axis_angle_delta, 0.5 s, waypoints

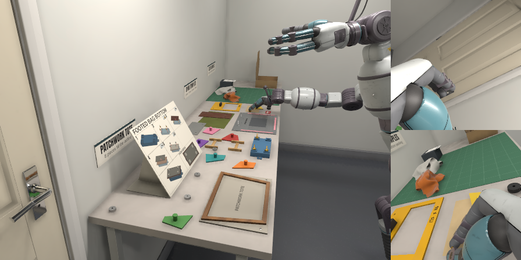R 733 -799 29, 77 -19 -61, -31 -95 -9, 0, tips 21 45 153, 25 67 155, 9 54 88. L 839 366 588, 89 -45 -9, -43 -88 19, 119, tips 21 14 152, 30 -130 154, 6 -130 154. Base. Camera 1038 1205 636, 5 -93 -36, -100 -5 -1

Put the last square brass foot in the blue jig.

right position: 0.1 0.3 1.8; thumb: 0.0 0.2 -0.1; index: 0.1 -0.3 -0.1; middle: 0.0 0.0 0.0
left thumb: 0.0 0.0 0.0; index: 0.0 0.0 0.0; middle: 0.0 0.0 0.0
